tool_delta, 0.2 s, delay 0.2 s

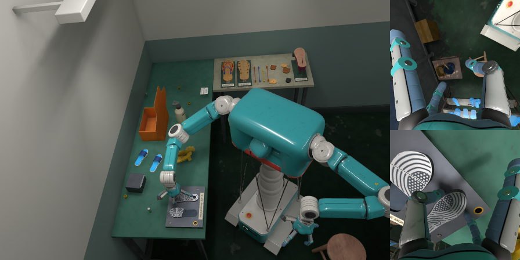R -331 1557 807, 0 100 0, 5 0 100, 56, tips 0 -35 123, 98 0 106, 0 35 123, -92 0 112. L 267 1411 500, -9 98 -17, -49 10 87, 56, tips 0 35 123, 96 0 109, 0 -35 123, -93 0 111. Base. Camera 1598, -11 77 63, 99 14 0

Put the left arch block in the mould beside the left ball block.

R499500462500500500512t500494500i498500502m500506500r497500497 L500500500500500500499i500500501m500500500r496500496 B500500500
